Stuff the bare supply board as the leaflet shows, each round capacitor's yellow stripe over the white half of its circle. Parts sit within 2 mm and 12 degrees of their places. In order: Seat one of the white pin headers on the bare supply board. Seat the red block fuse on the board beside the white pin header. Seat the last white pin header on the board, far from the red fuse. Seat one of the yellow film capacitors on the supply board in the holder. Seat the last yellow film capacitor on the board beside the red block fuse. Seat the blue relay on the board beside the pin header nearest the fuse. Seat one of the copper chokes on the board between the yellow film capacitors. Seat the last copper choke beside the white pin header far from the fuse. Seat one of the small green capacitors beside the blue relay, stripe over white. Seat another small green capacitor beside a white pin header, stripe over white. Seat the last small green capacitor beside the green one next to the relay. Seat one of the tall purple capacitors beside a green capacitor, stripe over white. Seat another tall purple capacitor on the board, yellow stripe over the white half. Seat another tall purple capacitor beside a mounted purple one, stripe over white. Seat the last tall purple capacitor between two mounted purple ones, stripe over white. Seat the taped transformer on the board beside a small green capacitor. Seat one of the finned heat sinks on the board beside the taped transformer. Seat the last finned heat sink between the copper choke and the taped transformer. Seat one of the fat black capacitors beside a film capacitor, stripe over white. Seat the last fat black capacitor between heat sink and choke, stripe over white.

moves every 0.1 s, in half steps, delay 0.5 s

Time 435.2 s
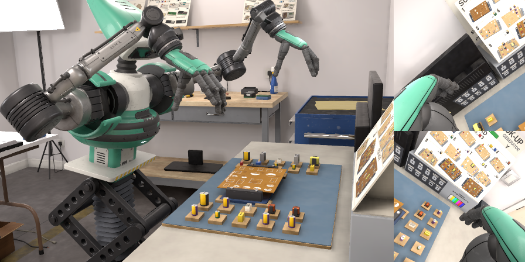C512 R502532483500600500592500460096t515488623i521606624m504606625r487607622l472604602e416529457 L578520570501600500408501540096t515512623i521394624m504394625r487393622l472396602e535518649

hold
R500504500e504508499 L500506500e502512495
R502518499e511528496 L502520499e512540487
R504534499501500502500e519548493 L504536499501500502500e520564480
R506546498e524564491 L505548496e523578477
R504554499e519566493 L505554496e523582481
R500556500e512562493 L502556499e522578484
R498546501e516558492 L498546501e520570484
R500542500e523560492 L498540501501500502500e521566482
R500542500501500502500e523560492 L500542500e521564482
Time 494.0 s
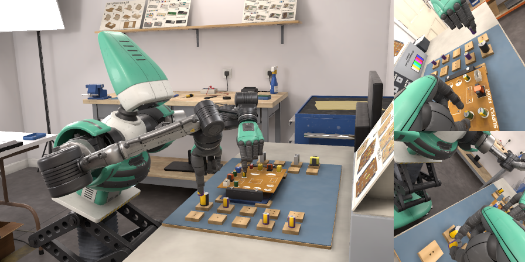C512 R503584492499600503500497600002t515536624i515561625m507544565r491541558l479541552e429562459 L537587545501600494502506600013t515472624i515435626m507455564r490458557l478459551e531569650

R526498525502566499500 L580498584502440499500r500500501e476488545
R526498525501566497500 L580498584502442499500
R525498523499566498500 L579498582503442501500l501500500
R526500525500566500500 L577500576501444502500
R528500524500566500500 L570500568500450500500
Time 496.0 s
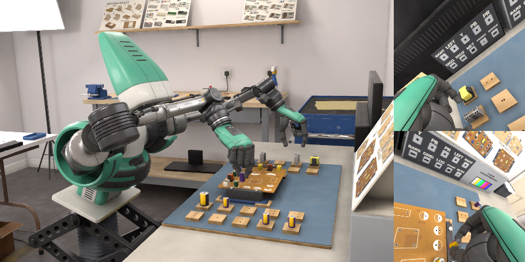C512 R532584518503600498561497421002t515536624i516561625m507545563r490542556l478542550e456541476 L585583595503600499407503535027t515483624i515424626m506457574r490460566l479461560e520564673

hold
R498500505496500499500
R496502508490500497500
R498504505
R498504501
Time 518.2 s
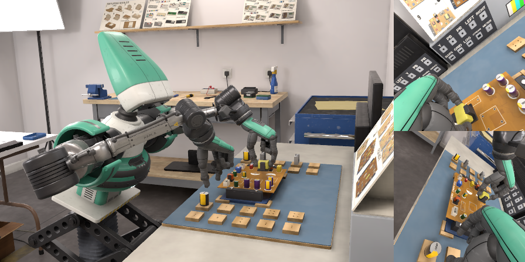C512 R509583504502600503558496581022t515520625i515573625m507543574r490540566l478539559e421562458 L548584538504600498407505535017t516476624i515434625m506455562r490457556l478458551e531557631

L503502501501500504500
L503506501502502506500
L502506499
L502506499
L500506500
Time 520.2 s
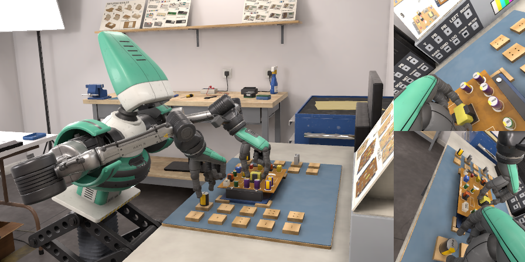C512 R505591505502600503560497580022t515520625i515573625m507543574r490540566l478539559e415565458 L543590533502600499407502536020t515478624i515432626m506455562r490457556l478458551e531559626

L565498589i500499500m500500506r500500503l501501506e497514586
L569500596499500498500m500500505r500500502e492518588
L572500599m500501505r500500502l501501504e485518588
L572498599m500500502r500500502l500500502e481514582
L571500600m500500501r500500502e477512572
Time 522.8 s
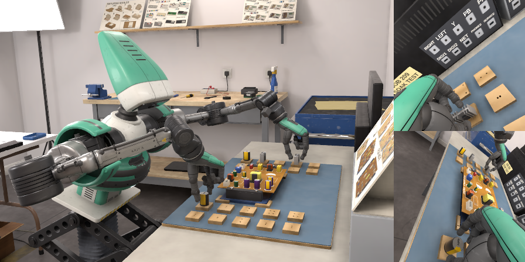C512 R504593505502600503560497580022t515520625i515573625m507543574r490540566l478539559e414566458 L587594594503600499407503535012t515473625i515436626m507456574r490459566l478461559e520569674

Lt501494498i501507497m500500499r500500499l501500499
Lt501490496i502511495m500500497r500500497l501500497
L500496500t501488496i502512495
L500480500m500500497r500500497
L497462497m500500497r500500497l501500498
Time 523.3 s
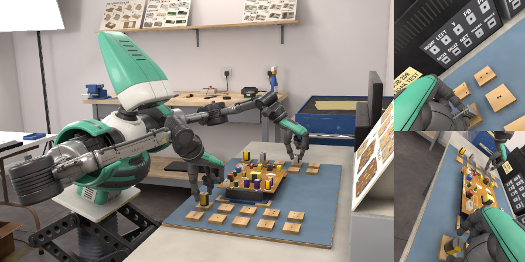C512 R504593505502600503560497580022t515520625i515573625m507543574r490540566l478539559e414566458 L587594594503600499406503535004t515468625i516442627m506456574r490459566l478461559e520569674

L489448481i502511497m500500497l501499498e509478484
L479442461m500500497r500500497l500499498e515472471
L468454441m500500497l500500498e520478461
L459470423i502512496m500500497r500499497l500500498e523482451
L453488411e524482442
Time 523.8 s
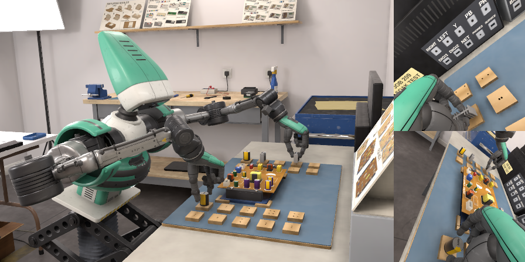C512 R504593505502600503560497580022t515520625i515573625m507543574r490540566l478539559e414566458 L587592594503600499406503535003t515467624i516443625m507456571r490460562l479461556e520568674

L450494405m500500497r500499498l500499498
L448498404
L448502404
L449500401t502489497m500499498r500499499l500499499e514484422
L450502403e509482420
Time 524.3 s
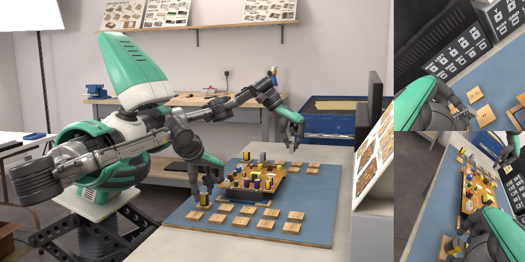C512 R504593505502600503560497580022t515520625i515573625m507543574r490540566l478539559e414566458 L579581579503600499407503535003t515467624i517443626m507456566r490459558l479460553e525563665

L452510409
L455520418
L464524436
L475518454
L487508475
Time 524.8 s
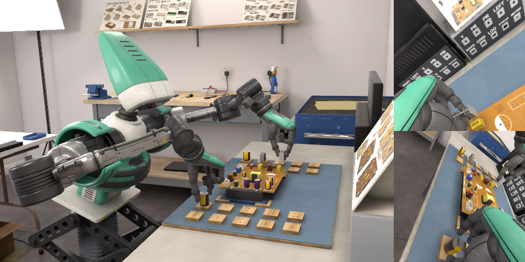C512 R504594505502600503560497580022t515520625i515573625m507543574r490540566l478539559e414566458 L566581552503600499406503535003t515467624i517443626m507455563r490458556l478459551e530559645

L495502493
hold
hold
L501502502499496498500
L501506502499490496500
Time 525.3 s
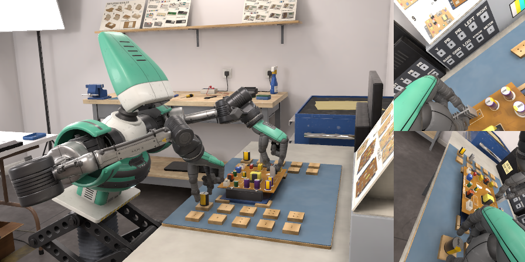C512 R504593505502600503560497580022t515520625i515573625m507543574r490540566l478539559e414566458 L556585534503600499406503535003t515467624i517443626m507455563r490458556l478458551e531558628

L500506500499492496500
L500506500
L498508501
L498508501
L500504500
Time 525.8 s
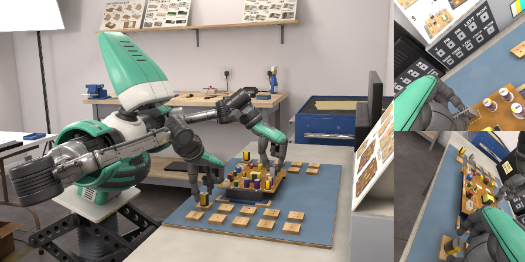C512 R504593505502600503560497580022t515520625i515573625m507543574r490540566l478539559e414566458 L556586534504600498406504533003t515467624i517443626m507455563r490458556l478458551e531559627

hold
hold
hold
L500502500t501494499i500506498
Lt500499500i500501500
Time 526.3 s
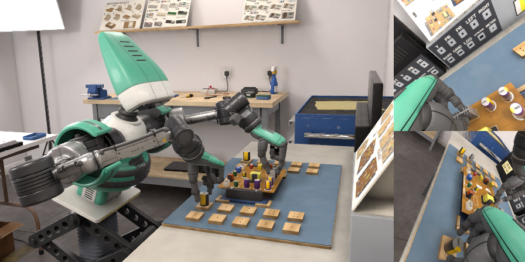C512 R504593505502600503560497580022t515520625i515573625m507543574r490540566l478539559e414566458 L556588534505600498405506531003t515467624i517443626m507455563r490458556l478458551e531559626

L500502500t500501500i500499500
L498498501t500501500i500498500
L498488501t500502500i500498500e497488499
L499476504500502500500t500503500i500497500e497482503
L501474519500512500500t500507500i499491500m500501504r500500503l500501503
L502482540500524500500t500505500i499492499r500501504
L504490563501538502500t500502500m500501508r500503505l501502506
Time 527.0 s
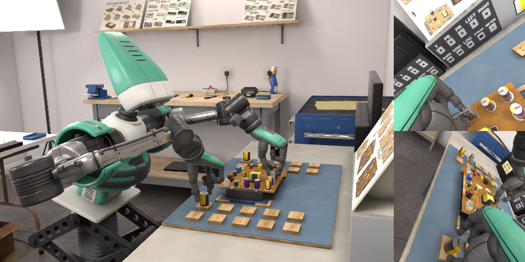C512 R504593505502600503560497580022t515520625i515573625m507543574r490540566l478539559e414566458 L557589534505600498405506531006t515469624i516442626m507455562r490458556l478458551e531560626

L505496577501550502500m500500505r500501506l500501503
L505498590501560502500l500500503
L503498597501564502500m500500502r500499503l500500502
L504498599501564502500m499500502r500500502e467524608
L504500599501566502500
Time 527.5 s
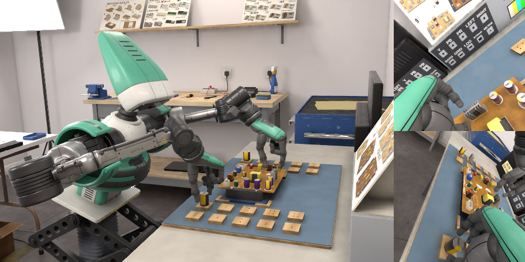C512 R504594505502600503560497580022t515520625i515573625m507543574r490540566l478539559e414566458 L556584540505600498410506543015t515475624i516433626m507456566r490459559l478459554e531558632

L504498599501566502500m500500502l501500501
L506500598501566502500m500500502
L506500598501566502500m500500502
L506502598501564502500l500501501
L506512592501562502500
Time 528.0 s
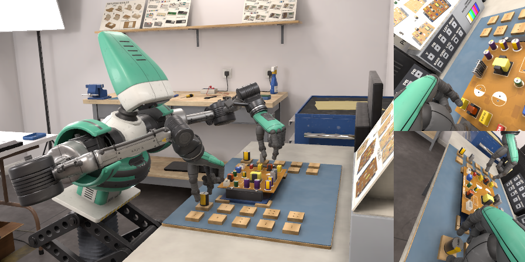C512 R504593505502600503560497580022t515520625i515573625m507543574r490540566l478539559e414566458 L557584565503600497447504585015t515474624i515432625m506456572r490460565l478460558e527566662

L505522583501556502500
L503522567503546501500
L501518549503534501500e496500506
L501510525503518501500
L501502508
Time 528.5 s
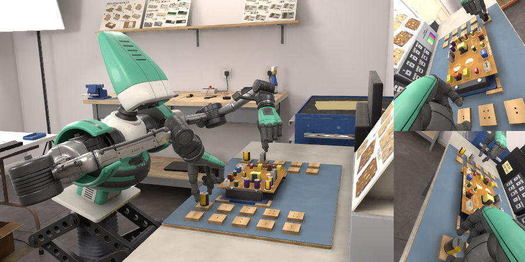C512 R504593505502600503560497580022t515520625i515573625m507543574r490540566l478539559e414566458 L558584592501600496505504600015t515474624i515432625m506457574r490460566l479461559e518571677

hold
L500500500501500502500
hold
hold
L498502501t500503500i499497500
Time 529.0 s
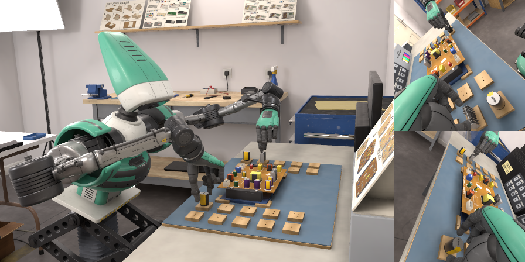C512 R504593505502600503560497580022t515520625i515573625m507543574r490540566l478539559e414566458 L559589605500600497536503593015t515474624i515432625m506457574r490460566l479461560e516573680

L498504501t500509500i499492500
L498510501t501510500i500491500
L500516500t500507500
L500520500i500497500
L500518500t500501500
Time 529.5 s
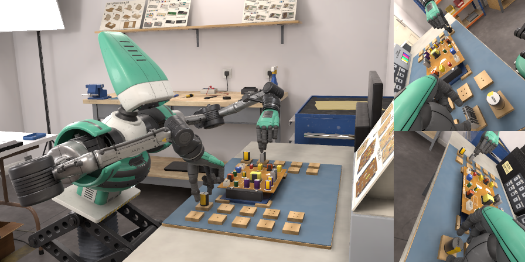C512 R504593505502600503560497580022t515520625i515573625m507543574r490540566l478539559e414566458 L559589605499600497536503593015t515474624i515432625m506457574r490460566l479461560e516573680

L498510501
hold
L500500500
hold
hold
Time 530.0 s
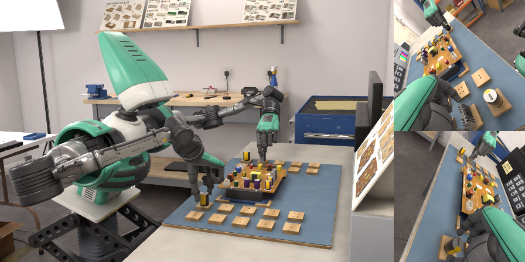C512 R504593505502600503560497580022t515520625i515573625m507543574r490540566l478539559e414566458 L559593605499600497536503593030t515484624i515422625m506456574r490460566l479461560e515574681

hold
L500500500t500495500i500505500
L500502500
Lt500495500i500505500
Lt500495500i500505500
L498500501t500496500i500505500
Lt500496500i500505500
Lt500498499i500502499
